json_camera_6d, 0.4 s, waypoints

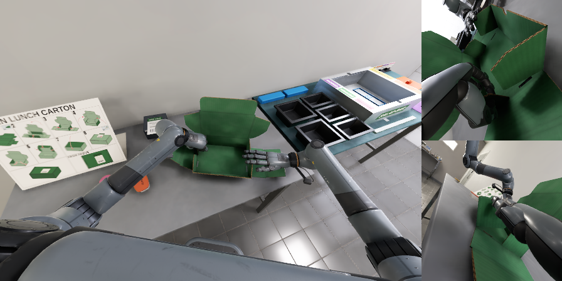R 216 130 699, -58 45 68, -81 -43 -40, 30, tips 58 103 73, 34 146 92, 6 153 101, -22 144 97. L -56 39 742, 1 30 95, -100 -2 1, 0, tips 16 -35 107, 24 -49 108, 6 -46 61, -14 -43 56. Base. Head 8 52. Camera 1447, 0 -62 -79
{"right": {"position": [0.216, 0.130, 0.699], "rotation": [-0.108, 0.785, -0.610, -0.810, -0.426, -0.404], "gripper": 0.030, "thumb": [0.058, 0.103, 0.073], "index": [0.034, 0.146, 0.092], "middle": [0.006, 0.153, 0.101], "ring": [-0.022, 0.144, 0.097]}, "left": {"position": [-0.056, 0.039, 0.742], "rotation": [-0.023, 0.953, -0.302, -1.000, -0.020, 0.013], "gripper": 0.000, "thumb": [0.016, -0.035, 0.107], "index": [0.024, -0.049, 0.108], "middle": [0.006, -0.046, 0.061], "ring": [-0.014, -0.043, 0.056]}, "base": [0.000, 0.000, 0.000], "head": [0.141, 0.909]}

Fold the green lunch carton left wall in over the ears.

{"right": {"position": [0.219, 0.121, 0.726], "rotation": [-0.110, 0.783, -0.612, -0.817, -0.422, -0.393], "gripper": 0.027, "thumb": [0.057, 0.104, 0.074], "index": [0.033, 0.140, 0.100], "middle": [0.006, 0.152, 0.102], "ring": [-0.022, 0.144, 0.097]}, "left": {"position": [-0.057, 0.045, 0.749], "rotation": [-0.024, 0.948, -0.318, -1.000, -0.021, 0.011], "gripper": 0.000, "thumb": [0.019, -0.044, 0.104], "index": [0.023, -0.043, 0.103], "middle": [0.006, -0.045, 0.063], "ring": [-0.013, -0.043, 0.056]}, "base": [0.000, 0.000, 0.000], "head": [0.141, 0.909]}
